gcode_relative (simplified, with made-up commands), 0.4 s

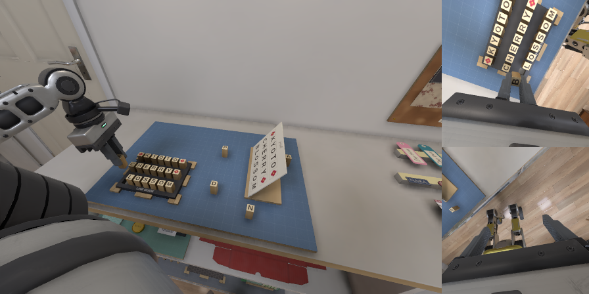R 290 -170 264, 0 0 -100, 0 -100 0, 110. L 212 484 100, 10 -14 -99, -82 -57 0, 17. Base. Head 37 40. Camera 108 51 432, 61 46 -65, 60 -80 0

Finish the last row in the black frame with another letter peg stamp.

T2 G91 G1 X-13.9 Y-10.9 Z-24.1 A-0.1 B0.2 C-8.3 S0.0
